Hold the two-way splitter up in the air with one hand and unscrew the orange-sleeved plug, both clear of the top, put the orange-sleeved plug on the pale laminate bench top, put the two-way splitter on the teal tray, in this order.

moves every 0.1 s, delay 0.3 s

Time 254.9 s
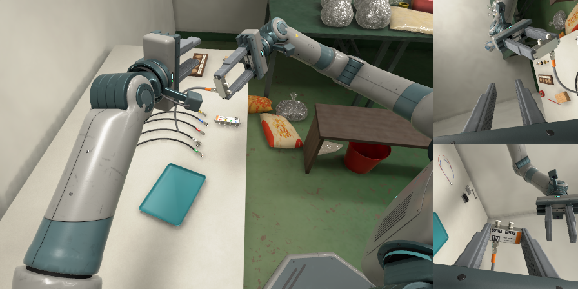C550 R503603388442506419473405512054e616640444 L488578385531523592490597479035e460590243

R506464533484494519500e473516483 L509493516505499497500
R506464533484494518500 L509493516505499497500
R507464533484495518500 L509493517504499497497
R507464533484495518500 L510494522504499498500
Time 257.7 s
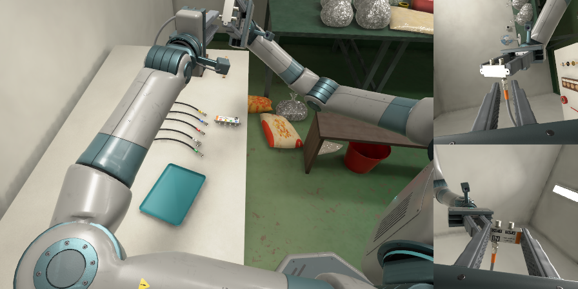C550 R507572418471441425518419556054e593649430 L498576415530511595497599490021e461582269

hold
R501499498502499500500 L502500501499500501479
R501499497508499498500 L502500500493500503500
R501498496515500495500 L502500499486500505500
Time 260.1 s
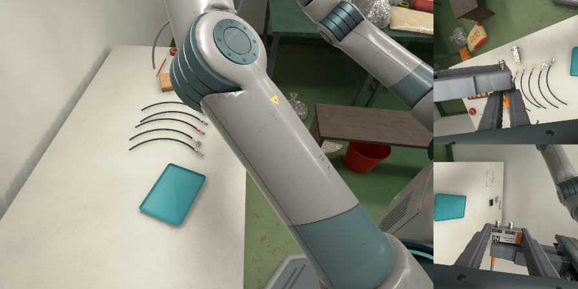C550 R506574415469546417486411456054e590590437 L501578420511594533472535411020e500547318

R501497501475500508500 L501498499526500492500
R502497502475500508500e504545503 L502498499526500491500
R503497502475499508500 L502497499526501491500e462530458
R503497502475499508500 L501497499525501491500
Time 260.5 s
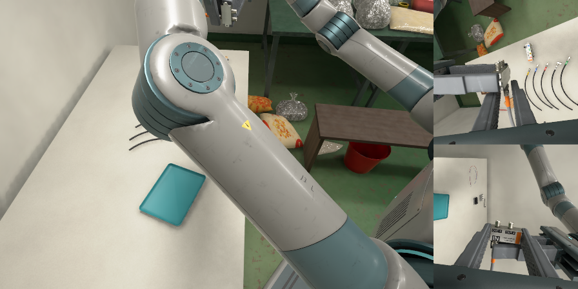C550 R506573415466523409493403478054e592604440 L500578420516583554475556421020e485551301

R502497502475500508500 L501497499525500492500
R502498502474500508500 L501498499525500492500
R502499502474500508500 L501498499525500492500
R502499502475500508500 L501498498525501492500
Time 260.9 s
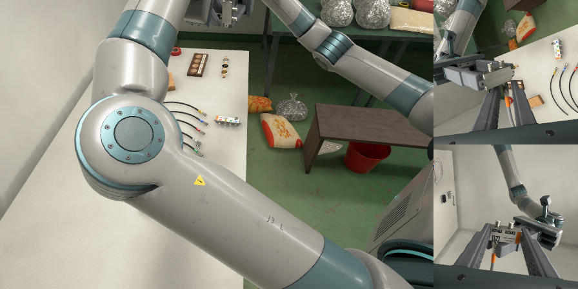C550 R507572416466494406502400506054e594619440 L500577420523562575481578441020e473560287

R502499502475500508500 L501498498525501491500
R502499502476500508500 L501498498524501492500
R502499502483500506500 L502498498518500494500
hold
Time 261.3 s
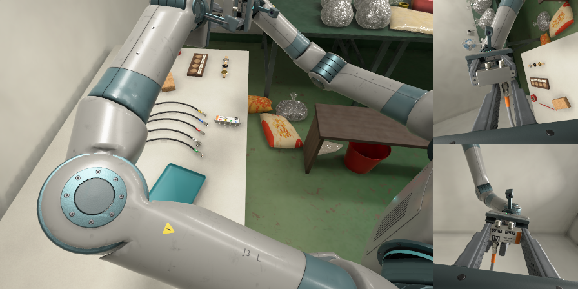C550 R507572417467465412511406534054e594637436 L500577421527537589489593465020e466572278

hold
hold
hold
hold
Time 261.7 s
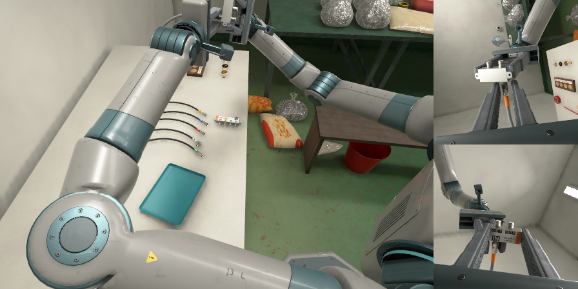C550 R507572418470447421516415550054e593645432 L500577420529518594495598483020e463578274

hold
R501499498
R501499497
R501499497
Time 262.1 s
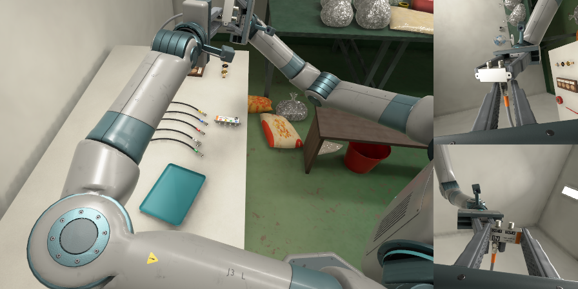C550 R507572418470447421516415550054e593645432 L500577420529517594495598484020e463578275

hold
R501499498
hold
hold
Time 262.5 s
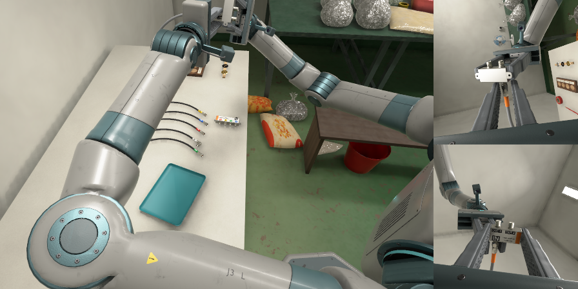C550 R507572417470447421516415550054e593645432 L500576420529517594495598483020e463578275

R501499498507500498500 L501499499492500503479
R500499497515500495500 L501500499484500505500
R501498497522500493500 L501499499478500507500
R501498496525500492500 L502500498476500508500e517467524
R501498496526500492500 L502499498475500508500
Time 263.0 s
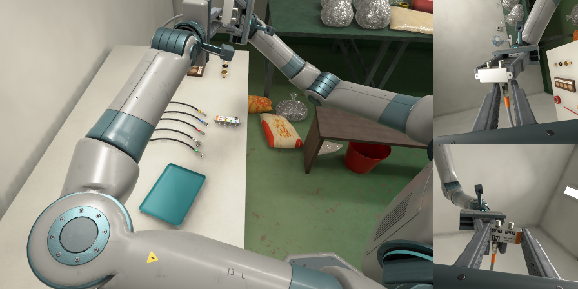C550 R507572417469453418514412545054e594642434 L500577420529524593493597477011e464576276

R500499495526500492500 L501499497475500508500
R500500495525500492500 L500499497475500508500
R500500496525500492500 L500500498475500508500
R500501496525500492500 L500499498475500508500
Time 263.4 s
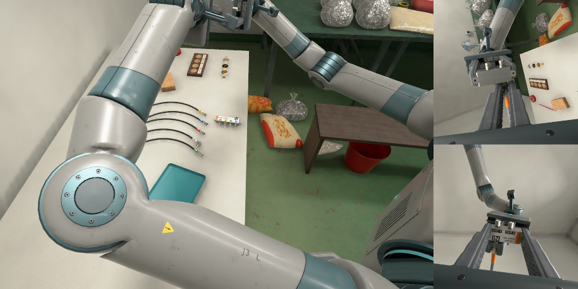C550 R507572416466481408506402518054e594625439 L500577420526551582485586451010e470564284

R500501496525500492500 L500499499476500508500
R500501496525500492500 L500499498476500508500e542474548
R500501495525500492500 L500499498476500508500
R500501495525500492500 L499499498476500509500
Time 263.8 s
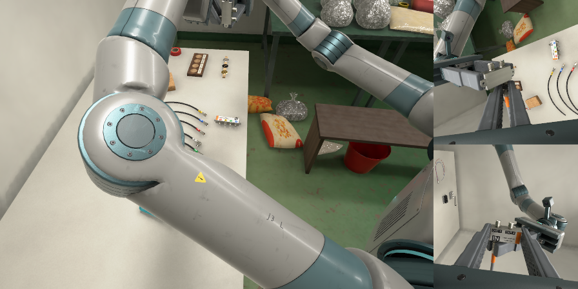C550 R506572415466511407497401490054e592608440 L500577420520575563478566428010e480554297

R500501495523500493500 L499499498478500508500
R501501496516500495500 L501499498484499506500
R501500497507500498500 L501499498493499503510
R500499497495500502500 L501499498505499499500
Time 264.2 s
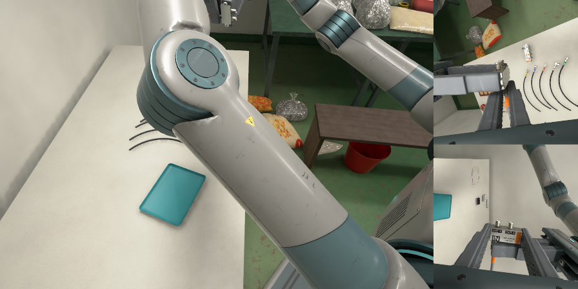C550 R506573414468540414488408462054e590593438 L500578420513591539472541413010e496547314

R500498498485500505500e503524506 L500499498516500496500
R500497499478500507500 L499499498522500493500
R501496500475499508500 L500498498525500492500
R502496501475499508500 L501498499526500492500e454522451
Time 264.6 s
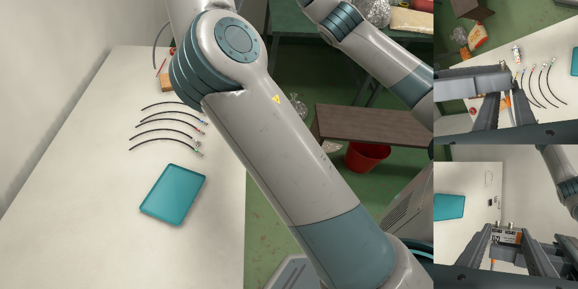C550 R506573414468541414488409461054e590593438 L500577420512592538473540413020e497547314

R502497502475500508500 L502498499526500492500
R502497502475500508500 L502498499526500491500
R502497502475500508500 L502498499525501491500
R502498502475500508500 L501498499525501491500
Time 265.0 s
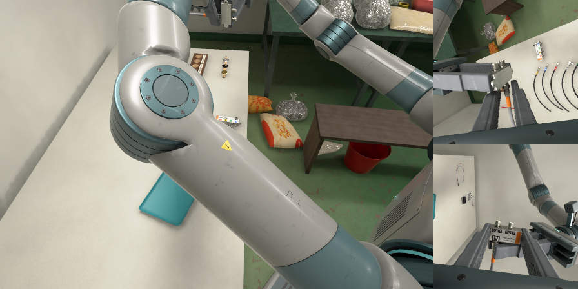C550 R506573415466513407496401488054e593607440 L500577420518576562477565428020e482552297

R502498502474500508500 L501498499525501492500
R502499502474500508500 L501497499525500492500e475538471
R503498502475500509500 L501498498525500492500
R503499502475500509500 L501498498525500491500
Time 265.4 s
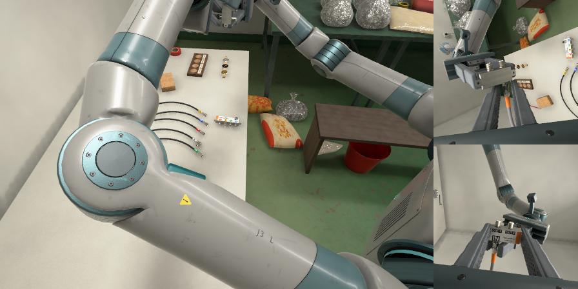C550 R506572416466483408505401516054e594624439 L500577421525553581484585449020e471563285

R503499502476499508500e496544482 L502498498524501492500
R502500502483499505500 L502498498518501494500
L502499499509500497479
R501498498505500499500 L502499499496500501500
